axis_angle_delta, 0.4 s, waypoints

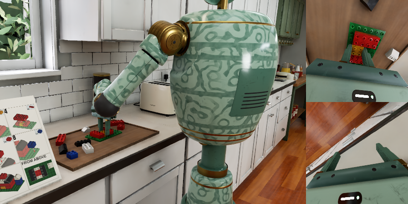R 436 -366 985, 0 0 -100, 0 100 0, 110. L 395 333 942, 1 0 -100, 89 46 1, 30. Base. Camera -778 763 1374, 84 -50 -22, -50 -86 4

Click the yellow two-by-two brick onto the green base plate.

right position: 0.0 0.0 0.0
left position: 0.0 0.0 -0.1; gripper: 4.3
base: 0.0 0.0 0.0
